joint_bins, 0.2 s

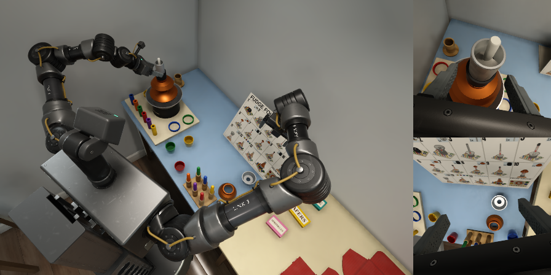R joints 131 33 -124 85 -68 33 144, 605 -299 1088, 17 16 -97, -3 -98 -17, 110. L joints 114 64 -98 116 -61 -13 -54, 602 357 1065, 70 -19 -69, -26 -97 0, 76. Torso joints 664. Base. Camera -6 -375 1867, 46 30 -83, 60 -80 4

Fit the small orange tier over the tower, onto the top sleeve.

127 128 128 127 128 128 127 255 139 125 132 140 114 143 135 176 129 128 128 128
